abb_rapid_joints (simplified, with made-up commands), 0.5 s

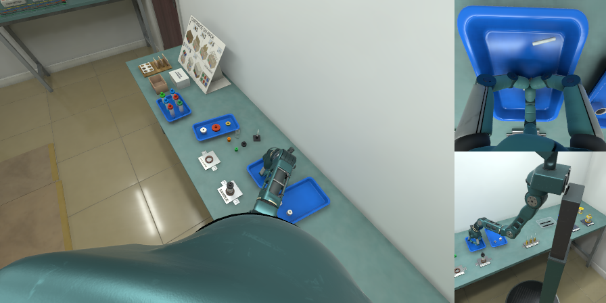R joints 6 20 72 21 -57 147, 554 -19 1, 0 0 -100, -93 -36 0, 3, tips 0 -11 136, 8 5 137, -8 5 137. Torso joints 735. Base. Camera 96 24 817, 52 19 -84, 34 -94 0
MoveAbsJ [6.3,19.7,71.9,20.7,-56.9,146.8], v10, fine, tool0;
g_MoveTo 2.8;
Set_thumb [0.0,-11.0,136.4];
Set_index [7.8,4.5,137.0];
Set_middle [-7.9,4.5,137.0];
Set_torso [734.6];
Set_base [0.0,0.0,0.0];

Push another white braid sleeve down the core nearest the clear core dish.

MoveAbsJ [6.2,19.2,79.2,19.0,-62.9,149.3], v60, fine, tool0;
g_MoveTo 0.0;
Set_thumb [0.0,-6.0,134.0];
Set_index [3.4,2.3,132.8];
Set_middle [-3.4,2.3,132.8];
